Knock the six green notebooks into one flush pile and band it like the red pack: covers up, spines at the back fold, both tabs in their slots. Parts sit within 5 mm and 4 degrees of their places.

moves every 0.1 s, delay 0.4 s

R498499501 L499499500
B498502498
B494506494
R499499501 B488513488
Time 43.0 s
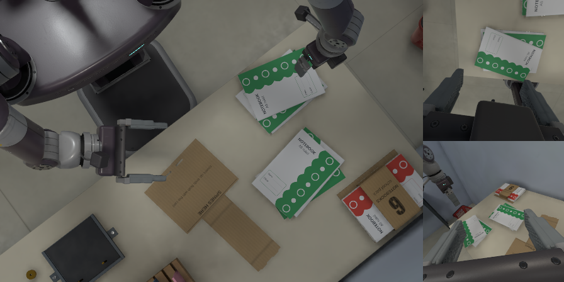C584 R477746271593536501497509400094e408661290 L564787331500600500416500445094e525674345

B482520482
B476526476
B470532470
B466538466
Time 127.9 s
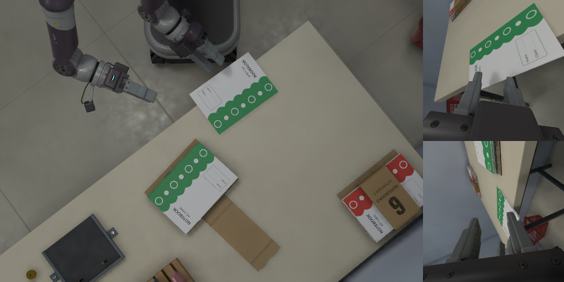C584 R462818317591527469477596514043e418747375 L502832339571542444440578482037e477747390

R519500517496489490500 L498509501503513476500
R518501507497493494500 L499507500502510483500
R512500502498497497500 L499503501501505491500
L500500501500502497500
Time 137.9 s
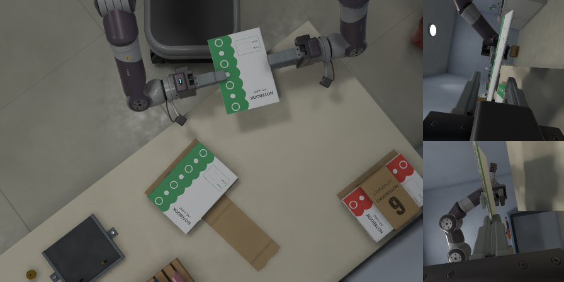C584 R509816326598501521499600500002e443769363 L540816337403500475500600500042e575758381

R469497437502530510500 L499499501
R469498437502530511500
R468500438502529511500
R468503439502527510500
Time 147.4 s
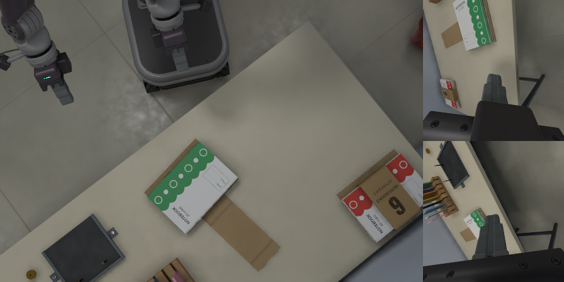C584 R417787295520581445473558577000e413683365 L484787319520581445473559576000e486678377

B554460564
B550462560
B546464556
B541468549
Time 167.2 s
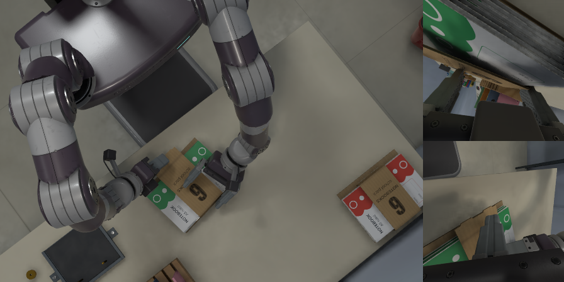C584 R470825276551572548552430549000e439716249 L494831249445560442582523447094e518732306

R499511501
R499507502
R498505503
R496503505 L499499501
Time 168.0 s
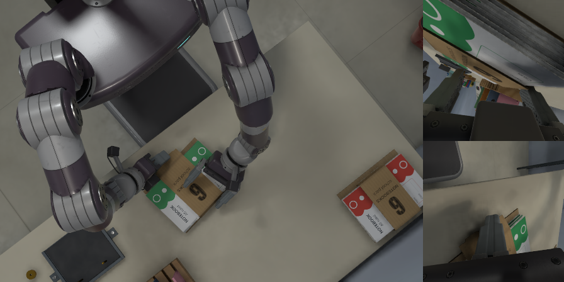C584 R469837276551571548552430549000e439727247 L494831249445560442582523447094e518732306

hold
hold
hold
hold
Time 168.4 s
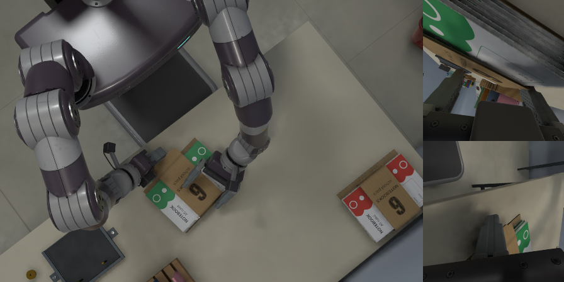C584 R466838280551572548552430549000e437727247 L494831249445560442582523447094e517732306

hold
R501499502 L501499502
hold
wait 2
R499491501 L500500501
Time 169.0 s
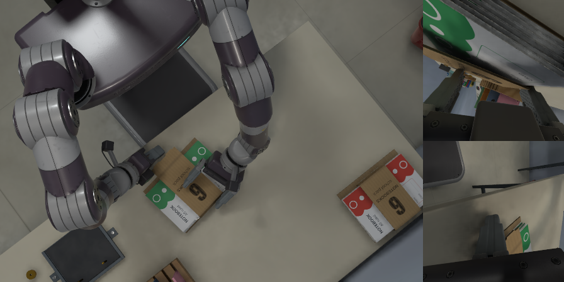C584 R466838280551572548552430549000e437727247 L494831249445560442582523447094e518732306

R498483501
R499478501
R501477501
R504481499
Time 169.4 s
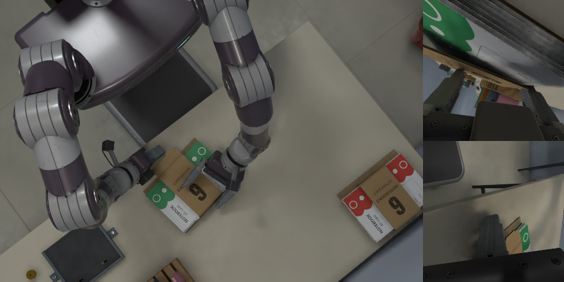C584 R466836280551572548552430549000e437726247 L494831250445560442582523447094e518732307

R506489497
R506498495
R506506496
R504512498
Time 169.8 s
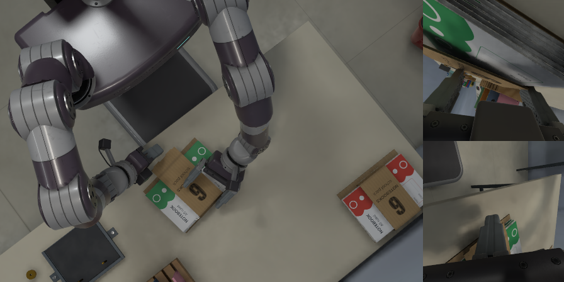C584 R466828279551572548553431549000e437717249 L494831250445560442582523447094e518732307

R502515500
R500515500
R501513500
R501511500
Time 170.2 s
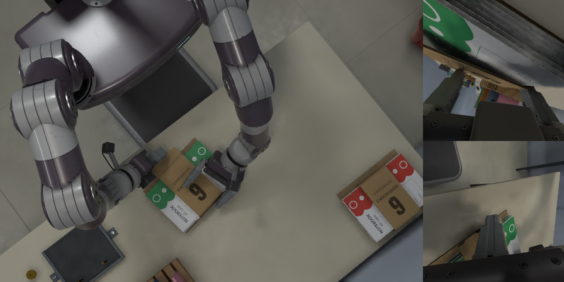C584 R468830277550572548552430549000e439719248 L494831249445560442582523447094e518732307

R501509500
R500507500
R500505501
hold
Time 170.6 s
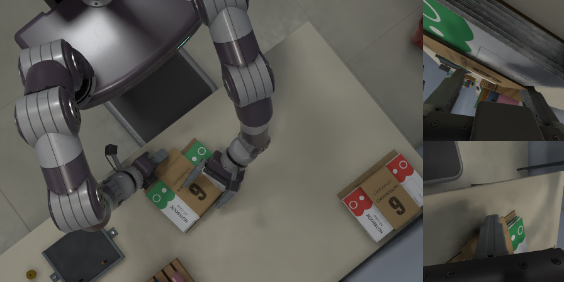C584 R469835277551571548552430549000e440725247 L494831250445560442582523447094e518732306

R499502502
hold
hold
R499502502 L500500502499501498500
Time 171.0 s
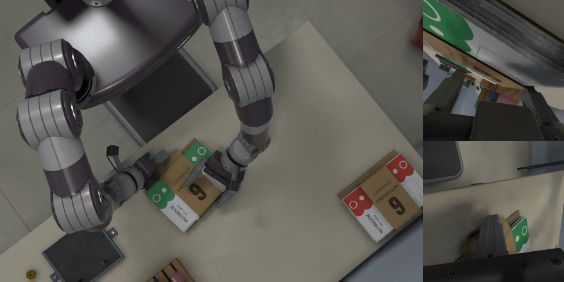C584 R469837277551571548552430549000e440727246 L494831250445560442582523447094e518732307

R499502503 L500502503498503497500
R498502504 L500504502498502498500
R498502504 L500504501
R498502504 L500502501
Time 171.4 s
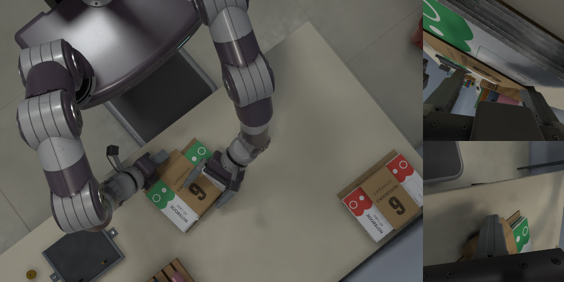C584 R469838277551571548552430549000e440728246 L494832250446560442581522446094e518732307

R498500504
L500500502
hold
hold
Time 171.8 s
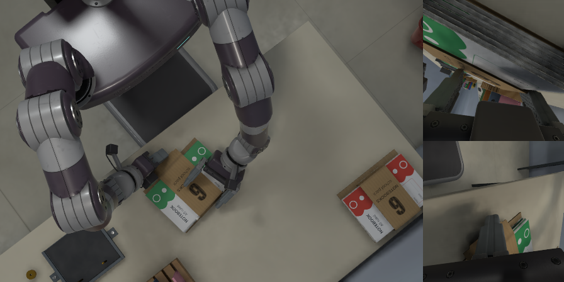C584 R468839278551572548552430549000e439728246 L494833250446560442581519445094e518734307

L500498502
R501499500 L500496502
R502499499
R503499498 L499496501
R504499498 L499496501
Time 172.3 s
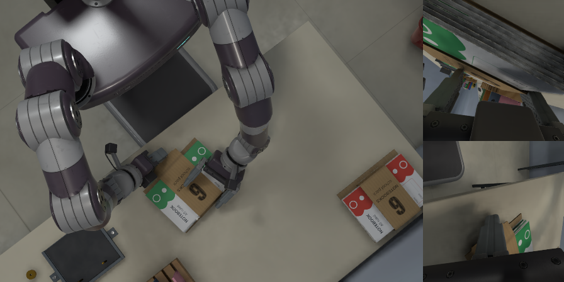C584 R468839278551572548552430549000e439728246 L494833250446560442581519444094e518734307

R504499497 L499496501501499502500
R505498496 L499496501503497504500
R506498495 L499496500505495505500
R506497495 L499497500505495505500
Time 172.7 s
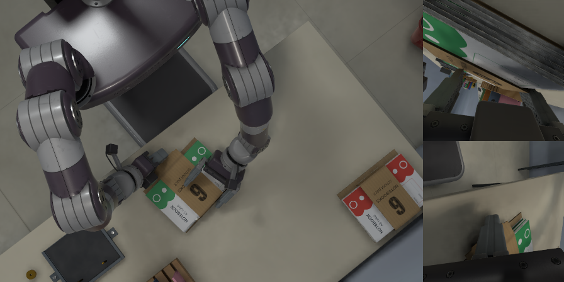C584 R468838277550572548552430549000e440728246 L494832250446561442581519445094e518733307

R507497494 L498498500505495506500
R507497494 L498498501504496505500
R506498495 L498498501
R504499497 L499498501501499501500
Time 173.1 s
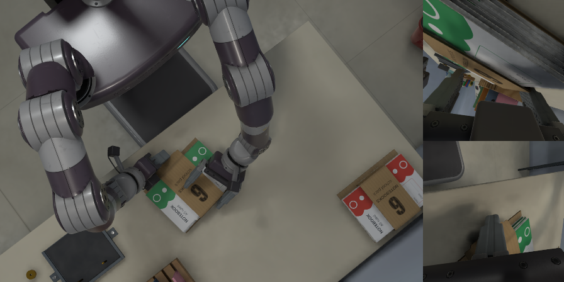C584 R470838276550572549553430549000e441727246 L495831249446561442583526450094e518732306

hold
hold
hold
L499499503498501499500
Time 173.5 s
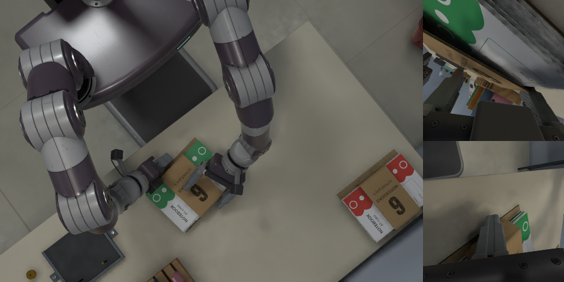C584 R472838274550572548552430549000e442727246 L495831248445560442583532455094e518732306

R502499500 L499500504497503497500
R502499501499501499500 L499500504496504496500
R501499501 L499500503496504496500
R500499500 L499501503496504496500
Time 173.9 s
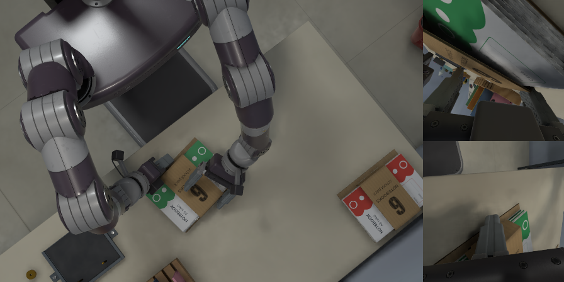C584 R472838274550572548552430549000e442727246 L495831248445560442583532454094e518732306

R501499499 L499501504497503497500
R503499498 L499501503498502498500
R505499496
R505499496
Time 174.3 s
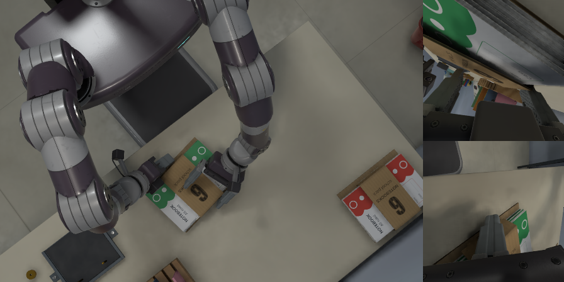C584 R473837274551572548552430549000e442727246 L495831249446560442582524448094e518732307

R504499496 L499500502501500501500
R504499496
hold
R503499498499501500500 L498500503500501500500
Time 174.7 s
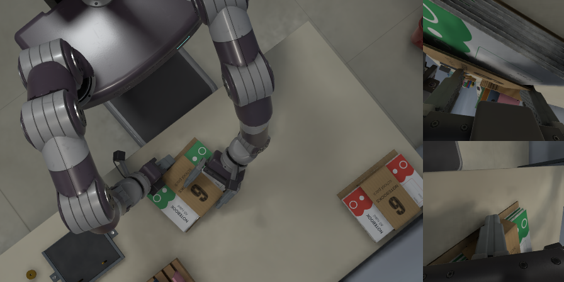C584 R474837273551572548552430549000e443727246 L495831249446560441582521446094e518732307

R502499499 L498501504499502499500
R501499499 L498502504
L498503504
hold
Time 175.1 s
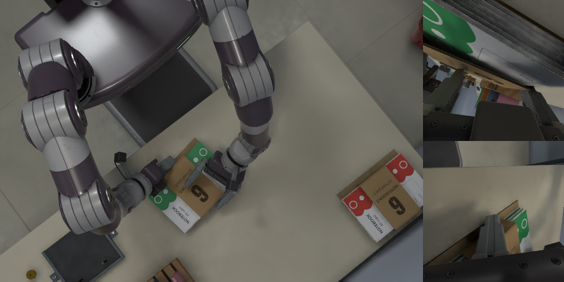C584 R474837273551572548552430549000e444727246 L495831249446561442581520446094e518732307

hold
R501499499 L498504503
L498506503
hold
hold
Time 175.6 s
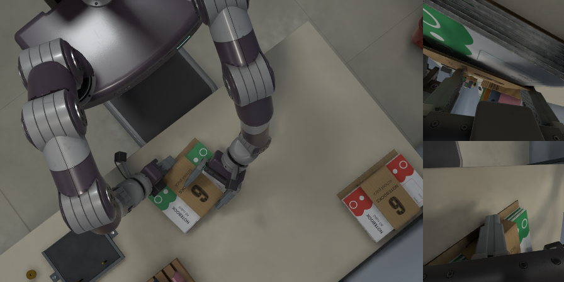C584 R474837273551572548553430549000e444727246 L495832250445560442581519444094e518733307

R502499498
R504499497
R504499496
hold
hold
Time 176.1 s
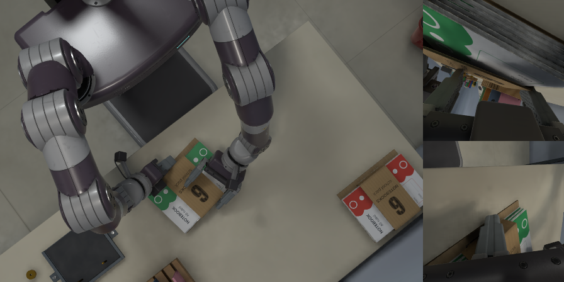C584 R474837273551572548553430549000e444727246 L495832249445560441581519444094e518733307

R503499498
R502499499 L498507504
hold
hold
R501499499500500499500 L498505504
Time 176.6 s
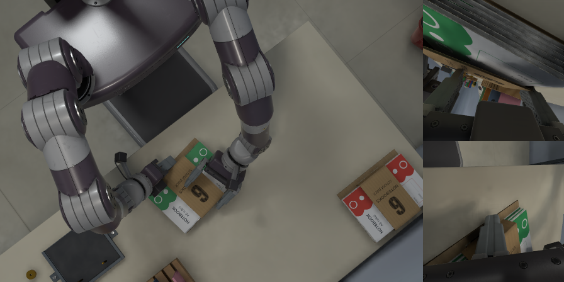C584 R474837273550572548553430549000e444727246 L495832249445560441581519444094e518733307

R500499499 L498503504
L498501504
R499499500499500500500
R499499501 L498500503
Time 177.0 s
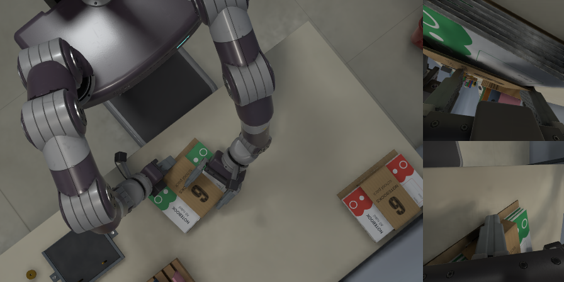C584 R474837273551572548553430549000e444727246 L495832249445560441581519444094e518733307

R499499501
R499500501 L498501503
L498503503
L498504503
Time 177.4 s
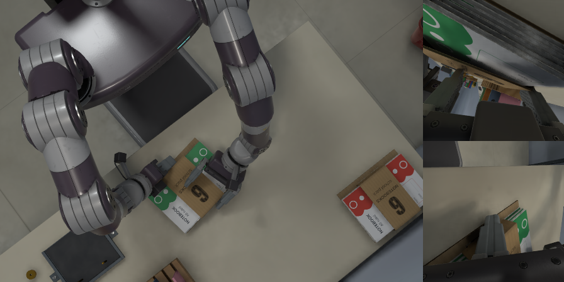C584 R474838273550572548552430549000e443727246 L495832250445560442581520444094e518733307

L498505503
hold
hold
R496500505
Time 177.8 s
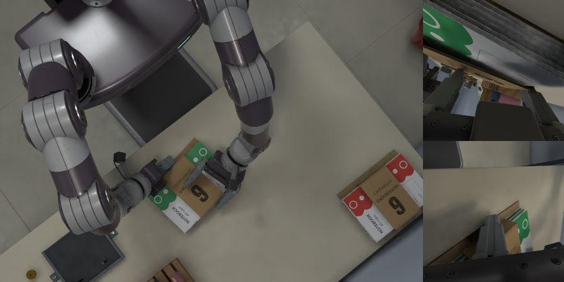C584 R473838273550572548552430549000e443727246 L495832250446560442581519444094e518733307

R490498510 L499504503
R482489510 L499501502
R475478505 L500495502
R471468490e467469500 L503484503e501496501
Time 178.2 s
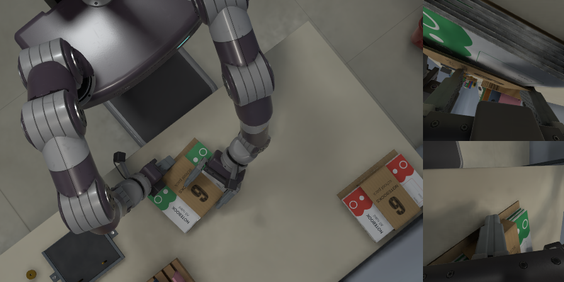C584 R473838273551572548552430549000e443727246 L495832250446560441581518444094e518733307

R468462476500500500540 L507473507
R466461467500499500540 L515468518
R468464464501499500540 L522470530
R474471468501499500540 L528474537
